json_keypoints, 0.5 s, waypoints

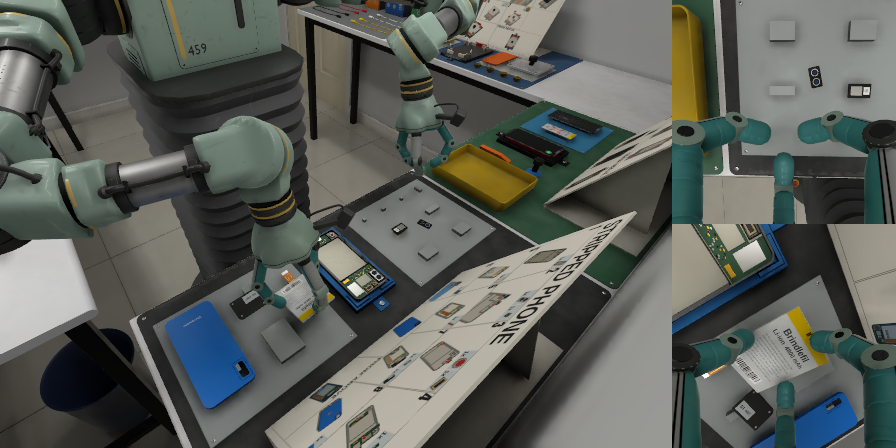R 516 -109 58, 26 6 -96, 52 -85 9, 57, tips 0 -38 146, 29 17 146, -32 20 147. L 438 253 91, 32 3 -95, 48 -87 14, 26, tips 0 21 133, 18 -11 132, -18 -10 133. Base. Camera 793 -271 517, -56 45 -70, 62 78 1
{"right": {"points": [485.2, -116.0, 174.1, 496.0, -76.1, 55.0, 536.1, -141.6, 61.7], "thumb": [0.0, -37.5, 146.3], "index": [29.4, 17.0, 145.7], "middle": [-32.1, 20.5, 146.5]}, "left": {"points": [400.3, 250.0, 205.0, 449.3, 233.5, 94.3, 427.1, 273.2, 88.1], "thumb": [0.0, 21.4, 132.8], "index": [17.8, -10.6, 132.5], "middle": [-18.0, -10.5, 132.5]}, "base": [0.0, 0.0, 0.000]}

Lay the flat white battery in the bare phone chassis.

{"right": {"points": [464.0, -10.8, 171.6, 460.3, 21.7, 52.0, 491.7, -32.0, 52.7], "thumb": [0.0, -28.7, 144.2], "index": [21.6, 12.4, 143.1], "middle": [-21.2, 12.5, 143.4]}, "left": {"points": [401.8, 250.4, 204.6, 450.0, 233.7, 93.6, 427.7, 273.5, 87.5], "thumb": [0.0, 21.0, 132.3], "index": [18.0, -10.8, 132.6], "middle": [-18.3, -10.8, 132.6]}, "base": [-0.3, -0.5, 0.000]}
